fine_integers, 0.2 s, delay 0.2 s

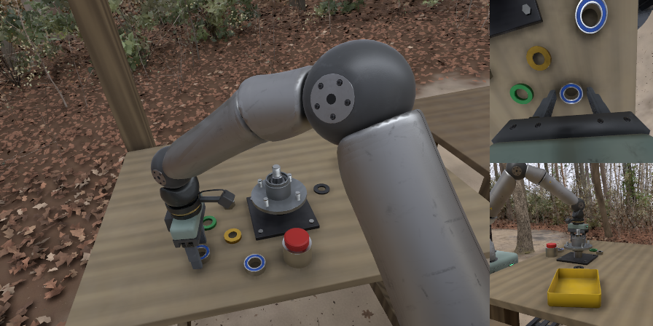R 478 298 21, 0 0 -100, -99 14 0, 60. Base. Camera -8 187 539, 84 -3 -54, -12 -98 -13
47805,29761,2053,-20573,23732,30,5980,0,0,0

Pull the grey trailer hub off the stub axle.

48415,28397,5768,-20381,23896,29,5980,0,8,0
